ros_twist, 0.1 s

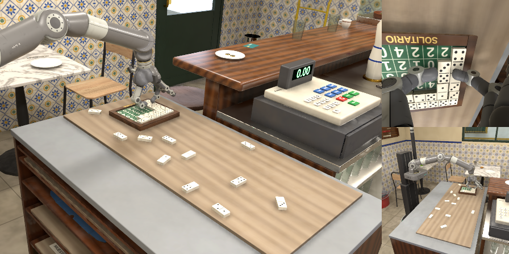R 816 254 44, 16 4 -99, 95 28 16, 24, tips 0 -25 157, 30 117 163, 0 22 160, -30 118 163. Base. Camera 80 -1200 738, 49 75 -44, 85 -52 7

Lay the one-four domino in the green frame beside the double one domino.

twist: {linear: {x: -0.007, y: -0.044, z: 0.047}, angular: {x: 0.03, y: 0.06, z: -0.48}}
gripper: {position: 0.031}
thumb: {thumb_x: 0.000, thumb_y: -0.017, thumb_z: 0.005}
index: {index_x: 0.000, index_y: 0.000, index_z: 0.000}
middle: {middle_x: 0.000, middle_y: 0.019, middle_z: 0.000}
ring: {ring_x: 0.000, ring_y: 0.030, ring_z: -0.022}
cmd_vel: {linear: {x: 0.000, y: 0.000}, angular: {z: 0.00}}
